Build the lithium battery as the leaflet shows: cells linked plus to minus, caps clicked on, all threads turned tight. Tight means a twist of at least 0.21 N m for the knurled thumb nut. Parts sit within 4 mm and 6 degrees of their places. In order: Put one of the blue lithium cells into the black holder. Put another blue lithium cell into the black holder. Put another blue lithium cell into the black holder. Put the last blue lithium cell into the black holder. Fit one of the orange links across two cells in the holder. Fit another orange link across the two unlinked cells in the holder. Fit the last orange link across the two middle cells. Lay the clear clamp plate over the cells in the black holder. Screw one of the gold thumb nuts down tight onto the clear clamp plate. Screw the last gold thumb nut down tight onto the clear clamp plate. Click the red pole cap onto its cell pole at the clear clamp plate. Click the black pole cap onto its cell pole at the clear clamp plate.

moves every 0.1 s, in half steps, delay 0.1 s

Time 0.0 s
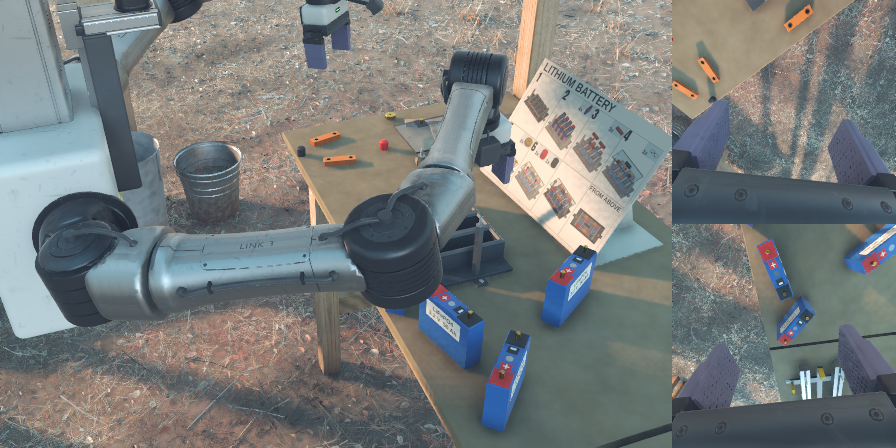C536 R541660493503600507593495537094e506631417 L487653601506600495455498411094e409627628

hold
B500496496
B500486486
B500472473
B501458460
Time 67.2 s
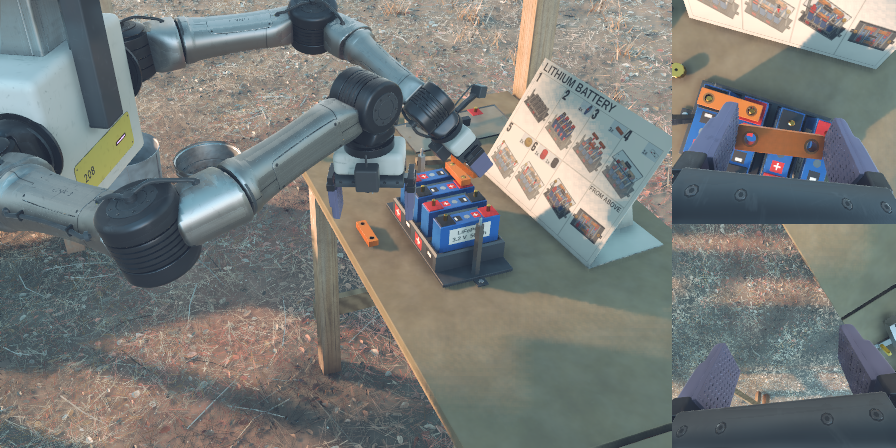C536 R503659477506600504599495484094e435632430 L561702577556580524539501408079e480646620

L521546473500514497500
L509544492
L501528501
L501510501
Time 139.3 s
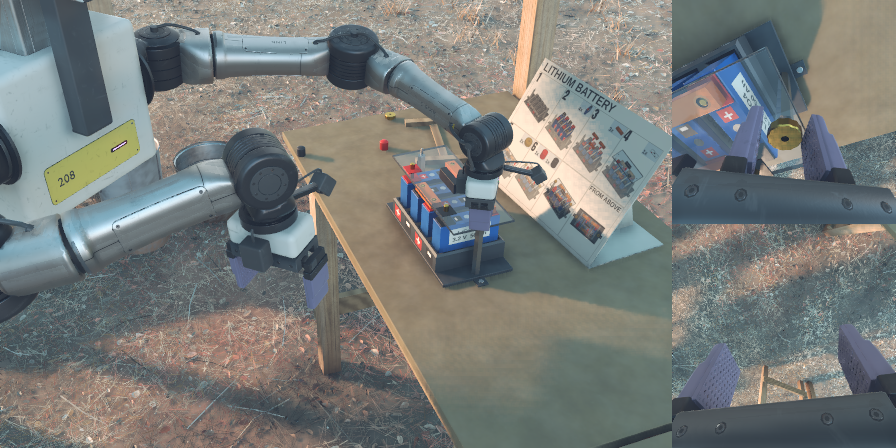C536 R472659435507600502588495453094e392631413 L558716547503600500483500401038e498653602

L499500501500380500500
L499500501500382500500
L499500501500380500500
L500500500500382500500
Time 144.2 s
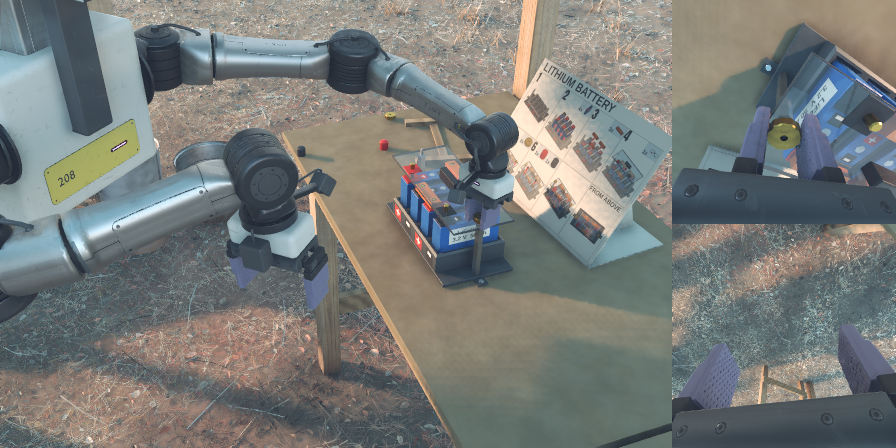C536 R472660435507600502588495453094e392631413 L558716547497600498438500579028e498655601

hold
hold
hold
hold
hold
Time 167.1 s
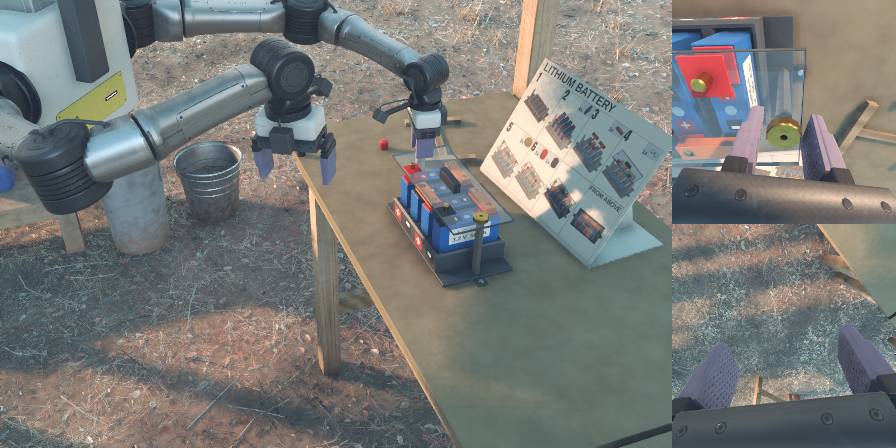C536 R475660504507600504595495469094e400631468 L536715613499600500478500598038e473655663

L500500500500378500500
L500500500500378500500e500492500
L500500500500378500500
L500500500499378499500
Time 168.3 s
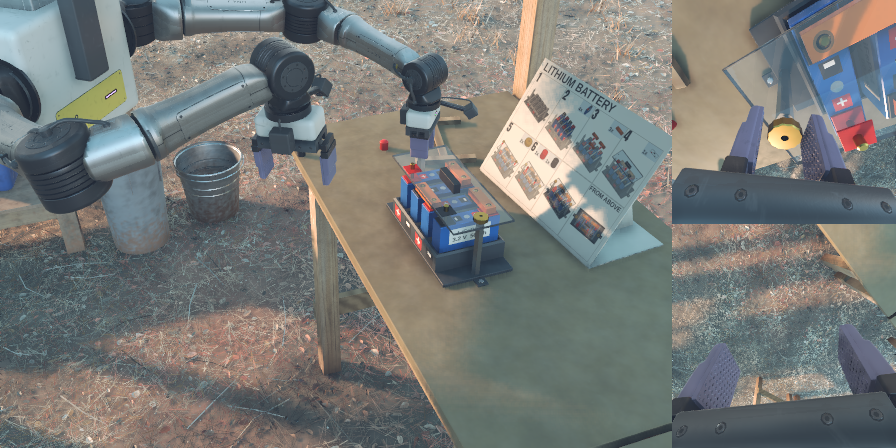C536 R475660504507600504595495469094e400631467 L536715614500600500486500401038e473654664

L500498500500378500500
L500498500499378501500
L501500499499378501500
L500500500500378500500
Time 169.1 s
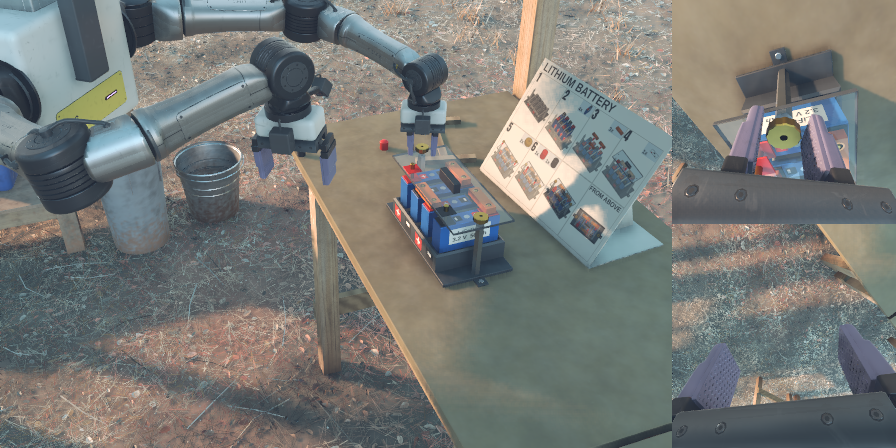C536 R475660504507600504595495469094e400631467 L536715614500600501600500496038e473653663

L500500500500440500500
L500500500499466501500
L500500500500484500500
L500500500500494500500
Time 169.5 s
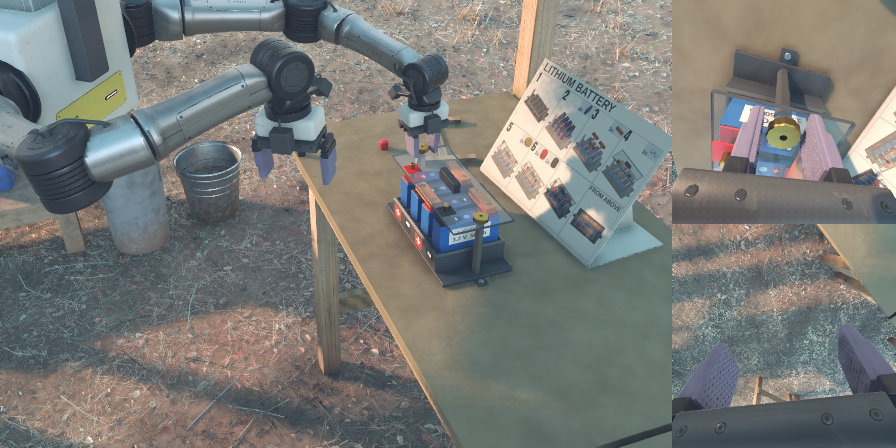C536 R475660504507600504595495469094e400631467 L536715613500600500591500542029e473654663

hold
hold
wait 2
L501500501500532500500e500492500
L501500501500568500500
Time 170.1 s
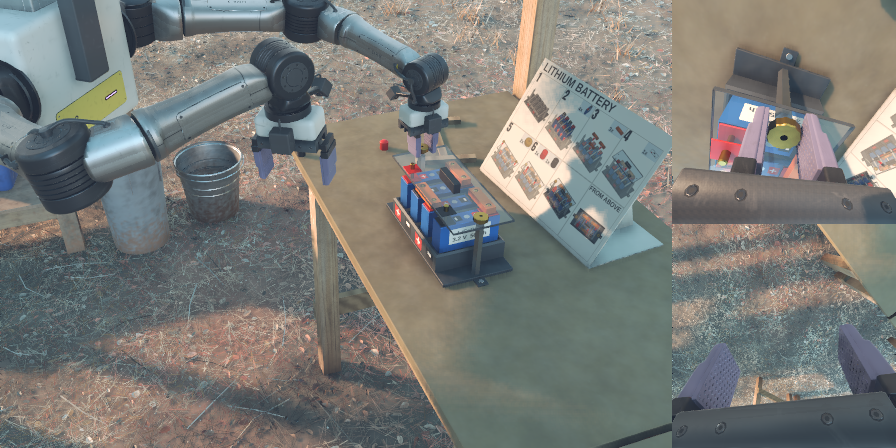C536 R475660504507600504595495469094e400631467 L536715613500600501591500541029e473653663

L501500501500596500500
L500500500500614500500
L500500500500620500500
L500500500500622500500
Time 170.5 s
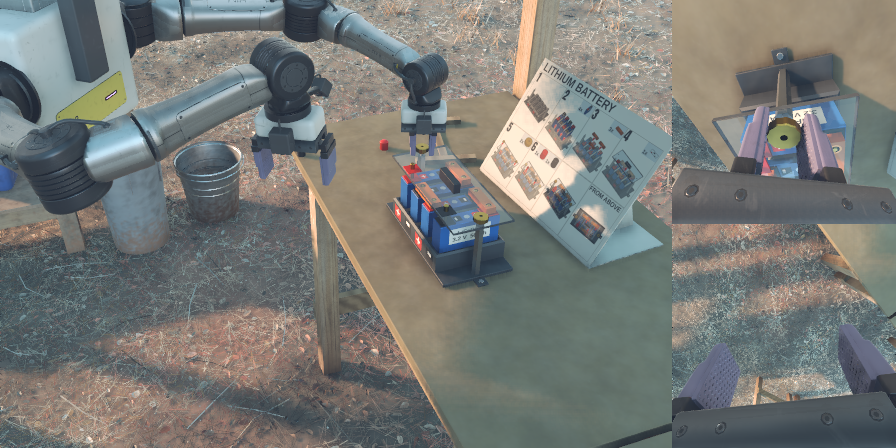C536 R475660504507600504595495469094e400631467 L536715613500600500598500481029e473653663

L501500501501622499500
L500500500501622499500
L500500500500622500500
L500500500500622500500
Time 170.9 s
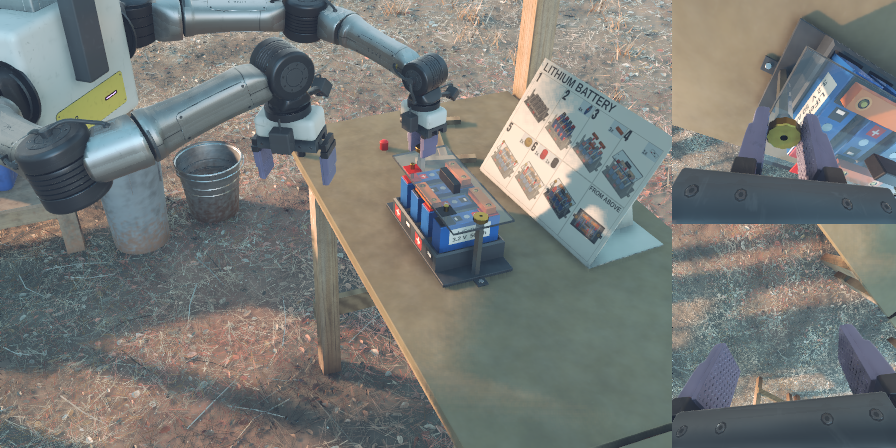C536 R475660504507600503595495469094e400631467 L536715613501600500547500412029e473654664

L500500500500622500500
L500500500500622500500
L500500500500622500500e499498501
L500500500500622500500
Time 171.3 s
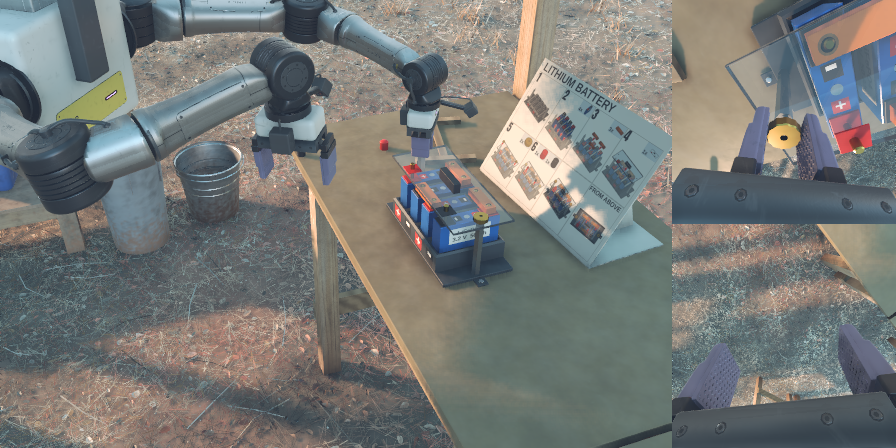C536 R475660504507600504595495469094e400631468 L536715613500600500461500408029e473654664

L500500500500622500500
L500500500500622500500
L500500500500622500500
L500500500500622500500
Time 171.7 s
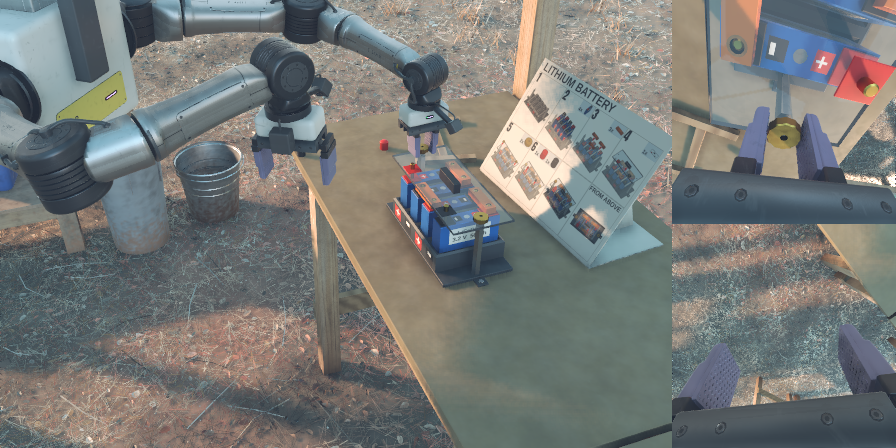C536 R475660504507600504595495469094e400631467 L536715613500600499404499473029e473654664

L500500500500622500500
L500500500500622500500e500494497
L501500501499622499500
L501500501499622499500
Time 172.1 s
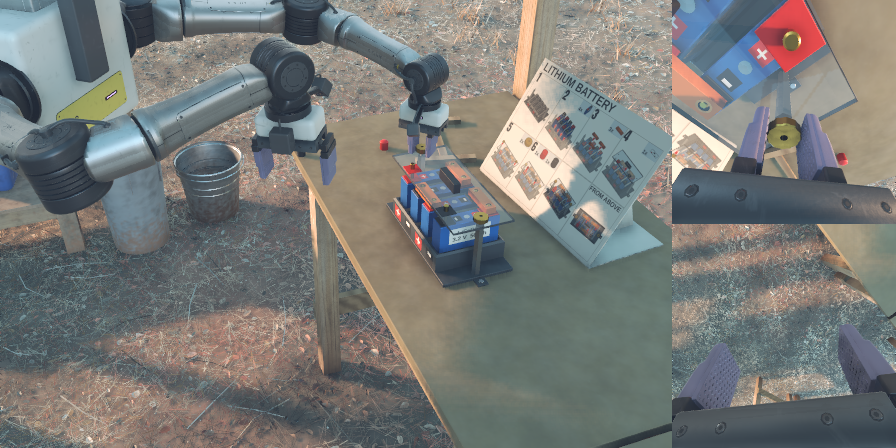C536 R475659504507600504595495469094e400631467 L536715613499600500418499558029e473654663

L501500501501622499500
L500500500501620499500
L500500500500604500500
L501500501500586500510
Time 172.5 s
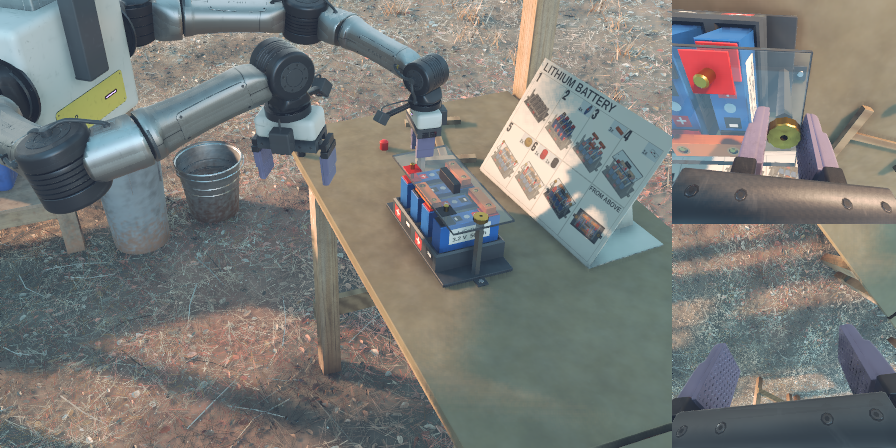C536 R475660504507600504595495469094e400631467 L536715613499600500503500600029e473655663

L501500501500560500509
L501500501500534500500
L500500500500516500500
L500500500
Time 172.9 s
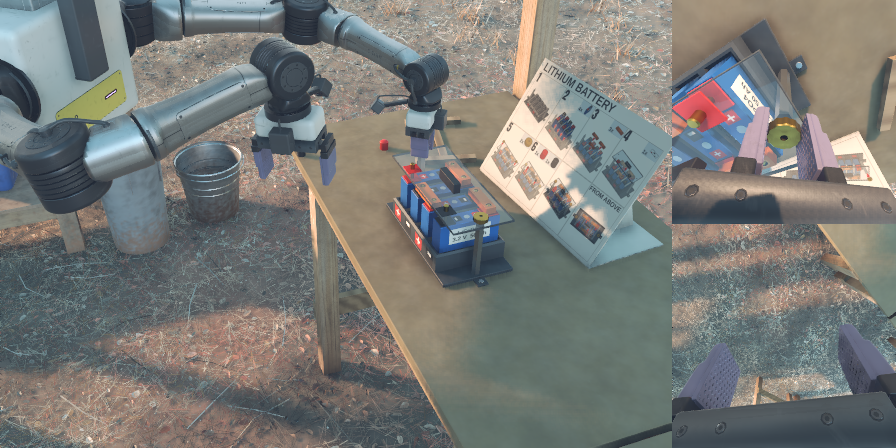C536 R475660504507600504595495469094e400631467 L536715614499600500540500592036e473655663

hold
hold
hold
hold
L500500500500468500500
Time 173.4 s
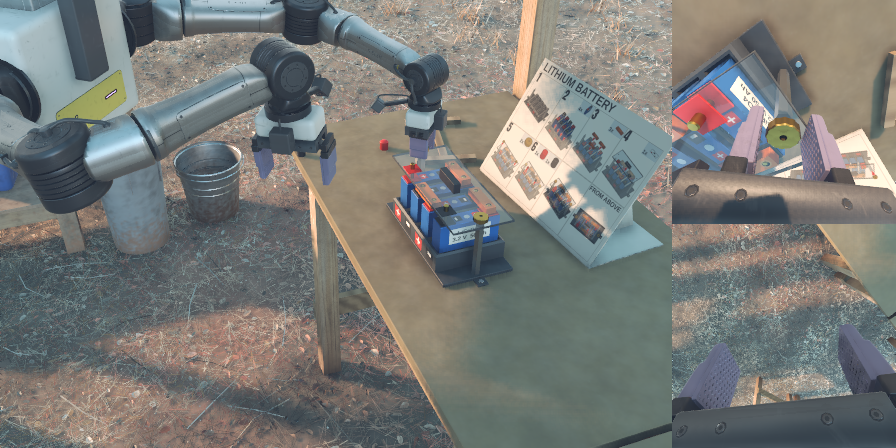C536 R475660504507600504595495469094e400631467 L536715614499600500541500591038e473655663

L500500500500432500500
L500500500500404500500
L500500500500388500500
L500500500500380500500e501494499
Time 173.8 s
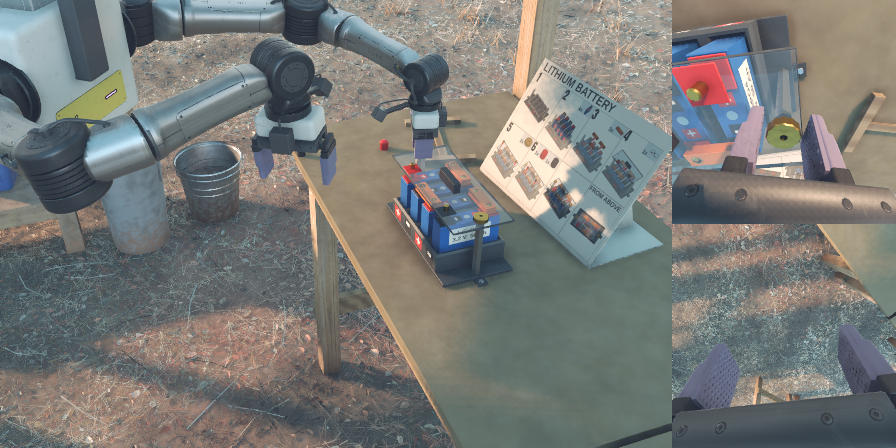C536 R475660504507600504595495469094e400631467 L536715614499600500489500599038e473655663

L500500500500378500500
L500500500499378499500
L500500500499378499500
L500500500500378500500
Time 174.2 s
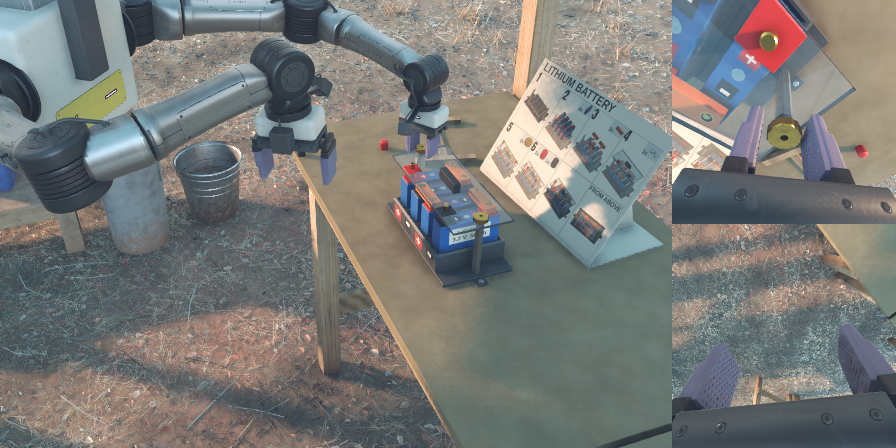C536 R475660504507600504595495469094e400631467 L536715614500600500416500554038e473654663

L500500500499378501500
L500500500499378501500
L500500500500378500500
L500500500500378500500e503490497
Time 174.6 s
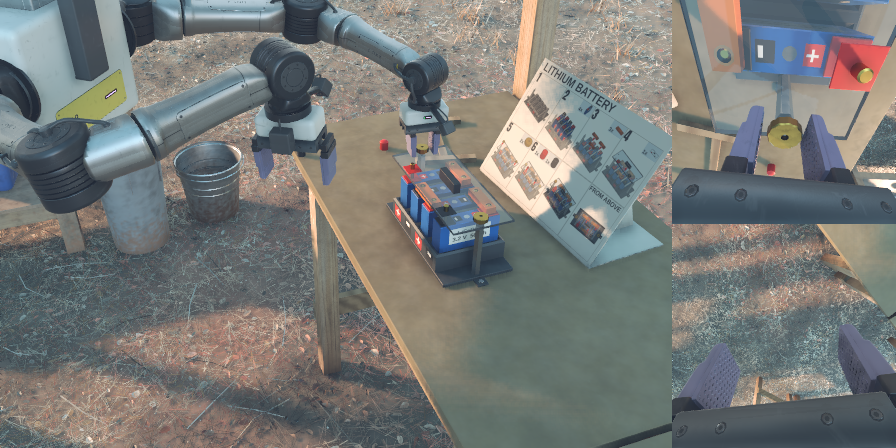C536 R475660504507600504595495469094e400631467 L536715614500600499405500468038e473655664

L499500499500378500500
L500498500500378500500
L500502500500378500500
L500500500500378500500
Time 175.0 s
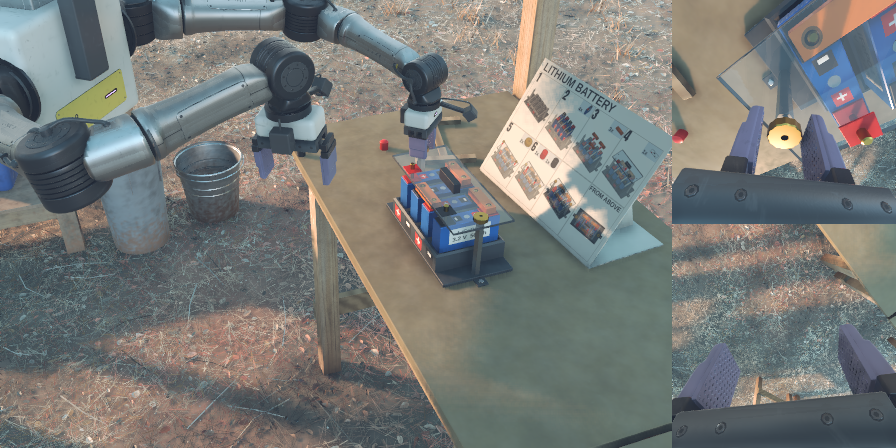C536 R475660504507600504595495469094e400631467 L536715614501600500465500406038e473653664

L500500500500378500500
L500500500500378500500
L500500500500378500500
L500500500500378500500
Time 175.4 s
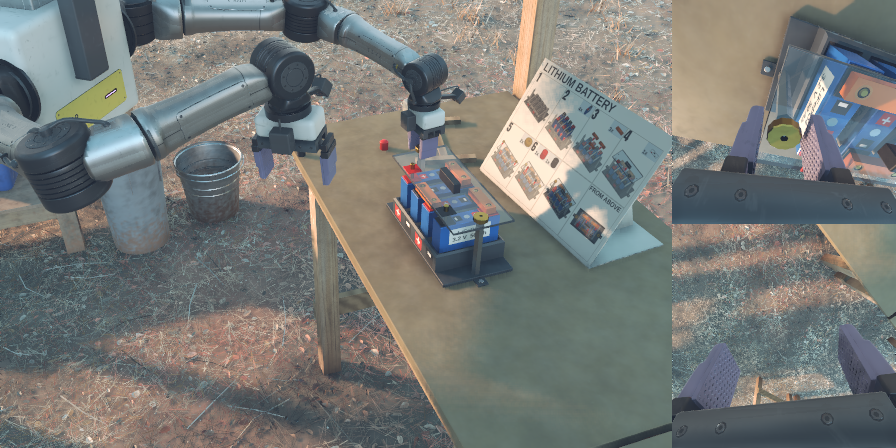C536 R475660504507600504595495469094e400631467 L536715614501600500551500414038e473653663

L500500500500378500500
L500500500500378500500
L500500500500380500500
L500500500500396500500e499496501
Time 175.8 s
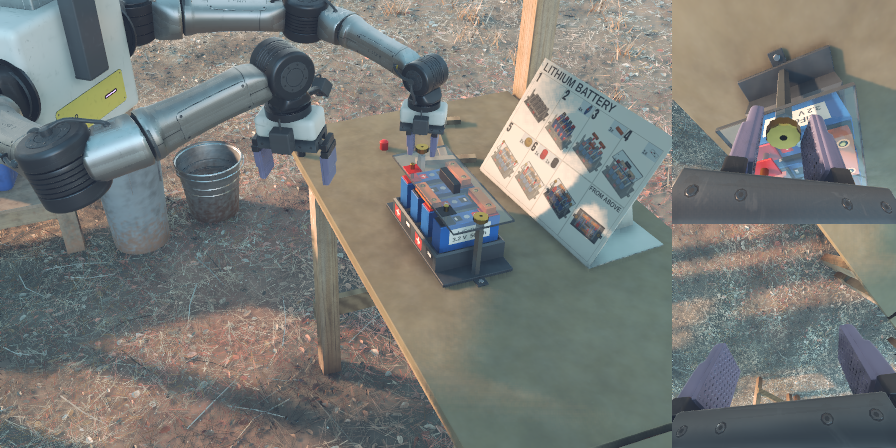C536 R475660504507600504595495469094e400631467 L536715613500600501599500486038e473654663

L500500500500416500462
L499500501500442500500
L500498500499464499500
L500500500500484500500
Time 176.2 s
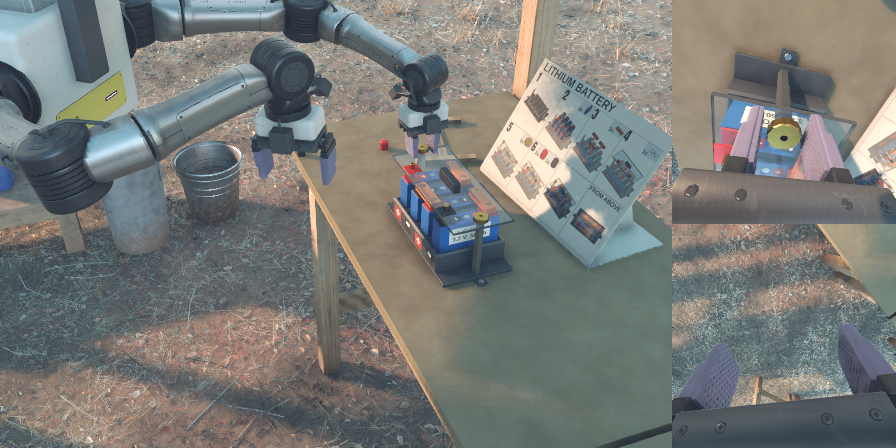C536 R475659504507600503595495469094e400631468 L536715614500600501591500542030e473653663

hold
L500500500500500500500
hold
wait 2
L500500500500532500500
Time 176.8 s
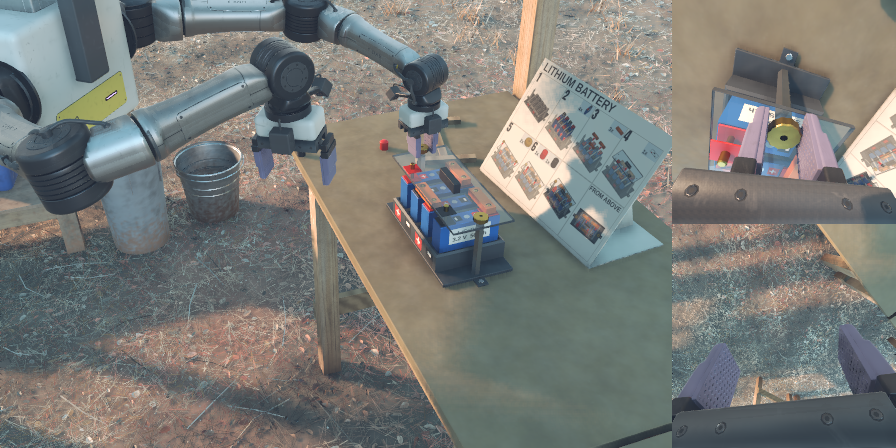C536 R475660504507600504595495469094e400631468 L536715614500600501590500544029e473653663

L500500500500568500500
L500500500500596500500
L500500500500612500500
L500500500500620500500
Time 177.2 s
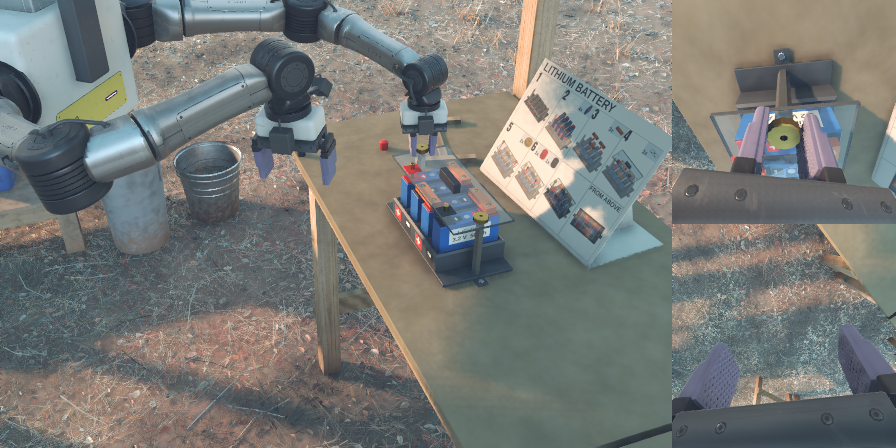C536 R475660504507600504595495469094e400631468 L536715614500600501598500482029e473654663

L500500500500622500500e501494499
L500500500500622500500
L500500500500622500500
L500500500500622500500
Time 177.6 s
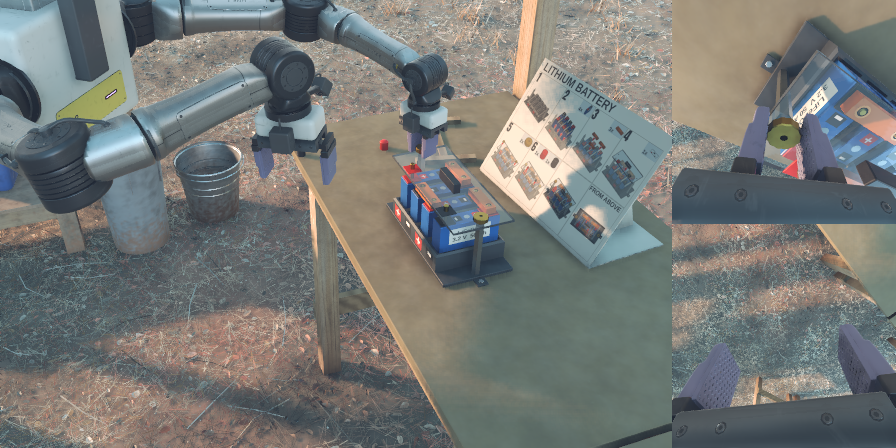C536 R475659504507600504595495469094e400631467 L536715613501600500557500418029e473653664

L500500500501622499500
L500500500501622499500
L500500500500624500500
L500500500500622500500
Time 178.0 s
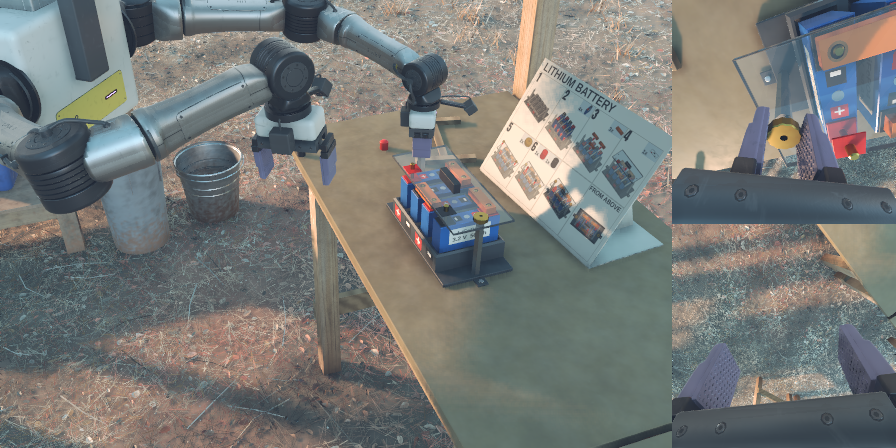C536 R475660504507600504595495469094e400631467 L536715613501600499472500404029e473654664

L500500500500622500500
L500500500501622499500
L500502500501622499500
L500502500501622499500
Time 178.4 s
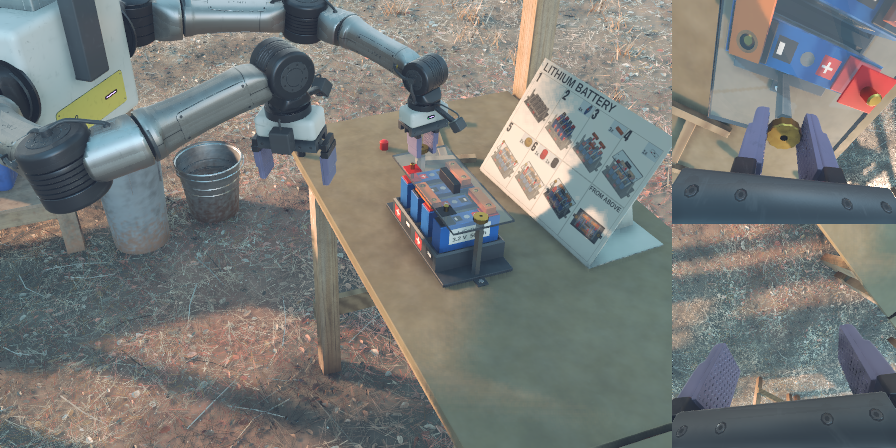C536 R475660504507600504595495469094e400631467 L536715613500600499404500472029e473655664

L501502501501622499500
L501502501501622499500
L501502501501622499500
L501502501500622500500e500494497
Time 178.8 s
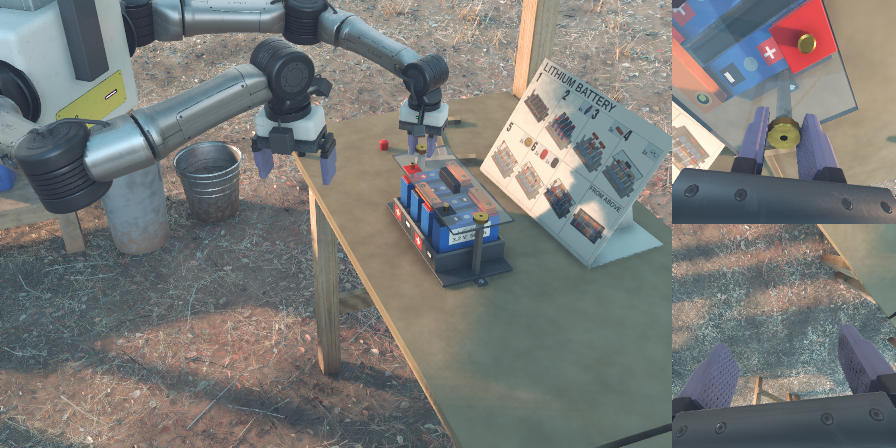C536 R475660504507600504595495469094e400631467 L536715613499600500418500558029e473655663

L501502501500622500500
L501502501500622500500
L501502501500620500500
L501502501500606500500
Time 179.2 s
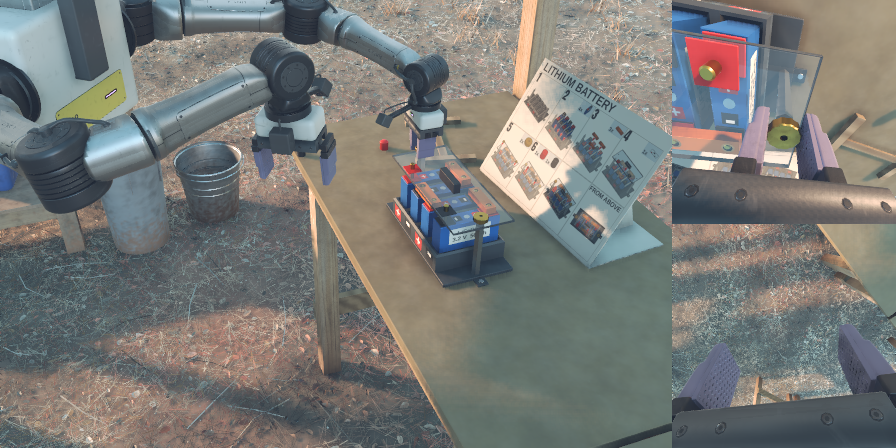C536 R475660504507600504595495469094e400631467 L536715613499600500493500600029e473654663

L501502501499584499510
L501502501499558499509
L501500501500536500500
L501500501500516500500
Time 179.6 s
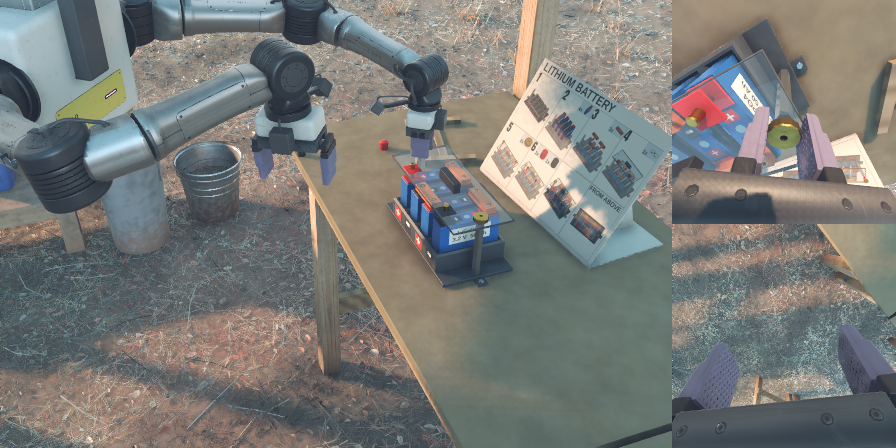C536 R475660504507600504595495469094e400631467 L536715614499600500539500592036e473655663

L500500500
hold
hold
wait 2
L500500500500468500500
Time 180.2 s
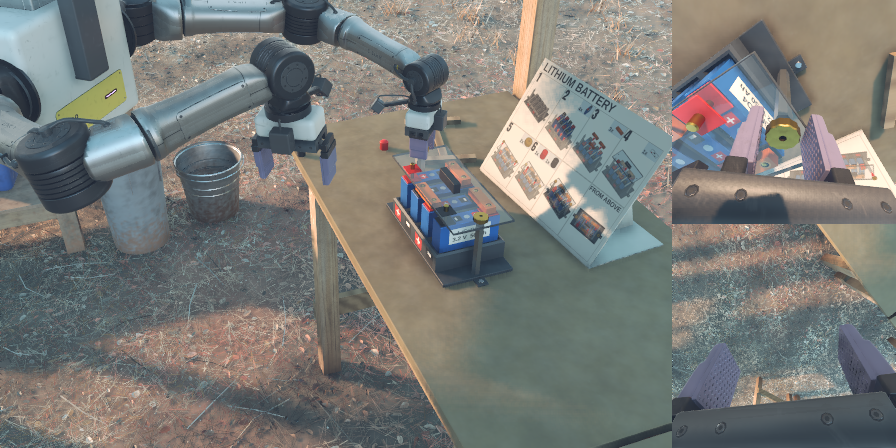C536 R475660504507600504595495469094e400631467 L536715614499600500540500592038e473655663

L500500500500434500500
L500500500500406500500
L500500500500392500500
L500500500500384500500
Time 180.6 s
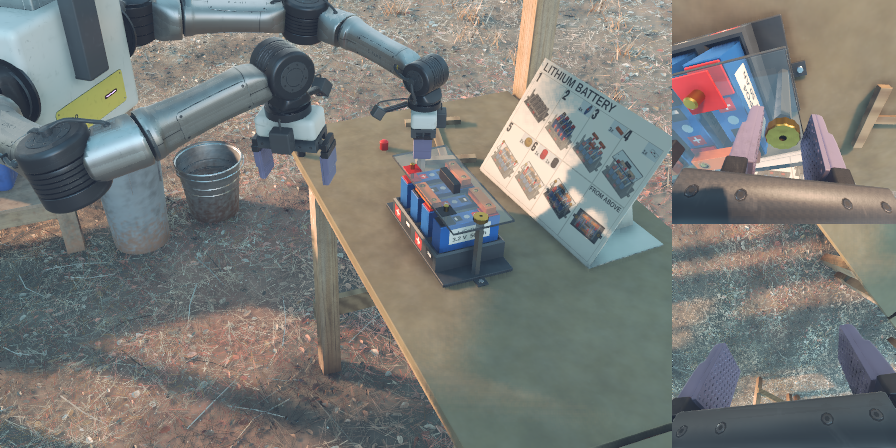C536 R475660504507600504595495469094e400631467 L536715614499600500490500599038e473655663

L500500500500380500500
L500500500499380501500e501494501
L499500499499380501500
L500498500500380500500
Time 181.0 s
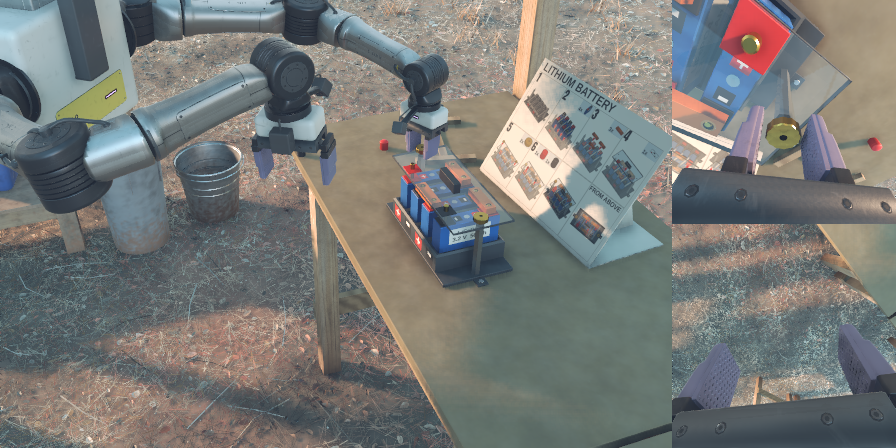C536 R475660504507600503595495469094e400632468 L536716614499600499417500556038e473654664

L500500500500380500500
L501500499500380500500
L500500500500380500500
L500500500500380500500
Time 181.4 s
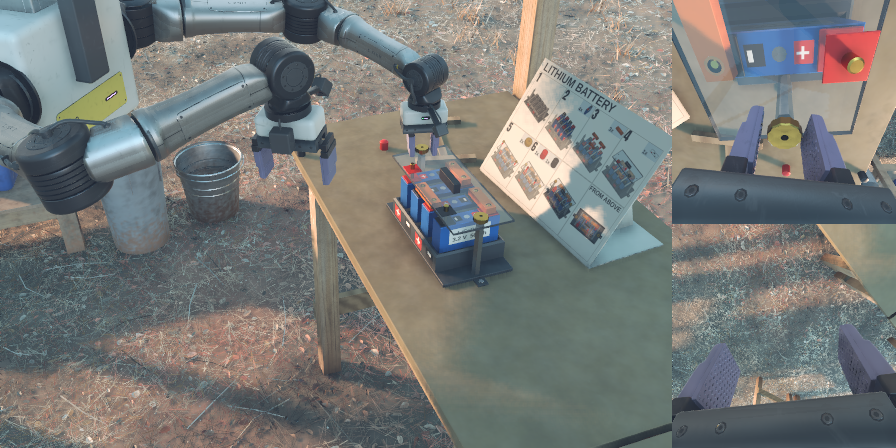C536 R475659504507600503595495469094e400631468 L536715614500600499401500483038e473654664

L500500500500382500500
L500502500500382500500
L499500499500380500500
L500500500500380500500e502492496
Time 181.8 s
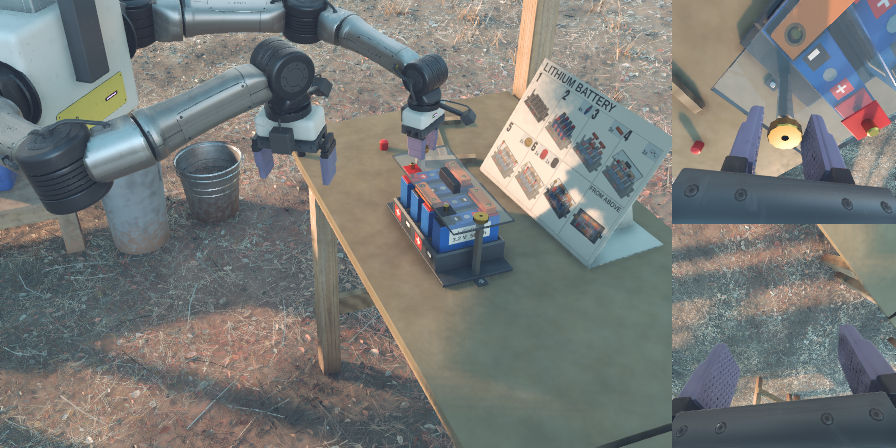C536 R475660504507600504595495469094e400631468 L536715614500600500450500414038e473654664

L500500500500382500500
L500500500500382500500
L500502500500380500500
L500500500500380500500
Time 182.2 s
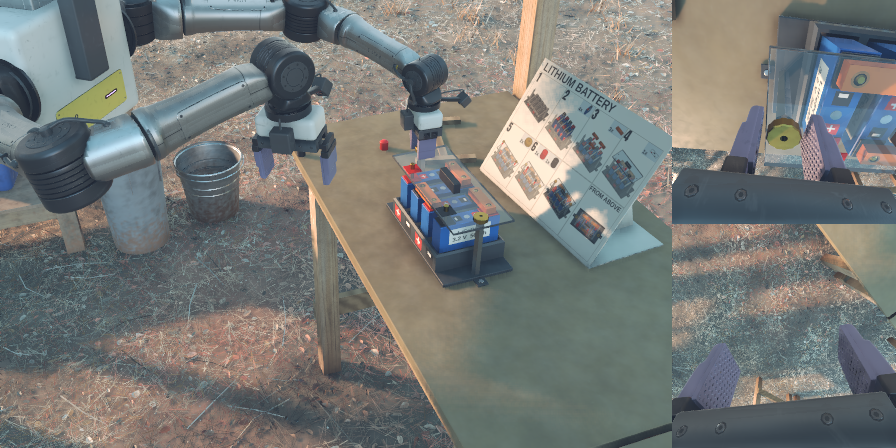C536 R475660504507600504595495469094e400631467 L536716614501600500534500406038e473654663

L500500500500380500500
L500500500500380500500
L499500501500382500500
L499500501500398500500
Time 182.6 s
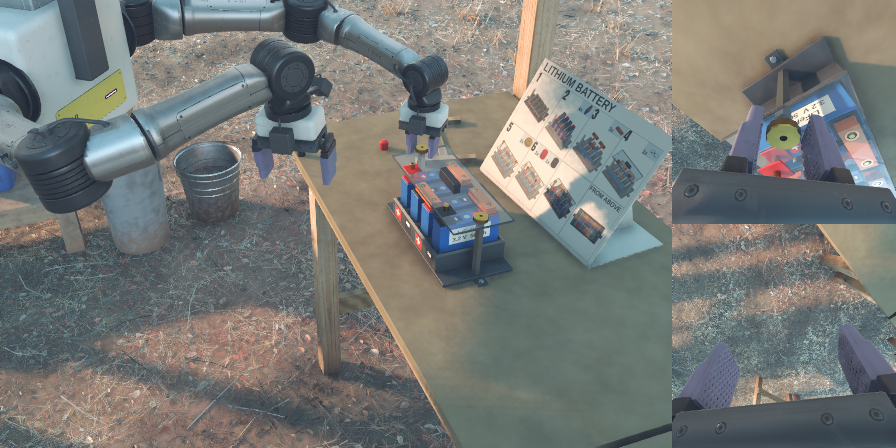C536 R475660504507600504595495469094e400631467 L536715613500600501594500467038e473654663

L501500501500416500462
L500500500500442500500e500496500
L500500500500466500500
L500500500500486500500
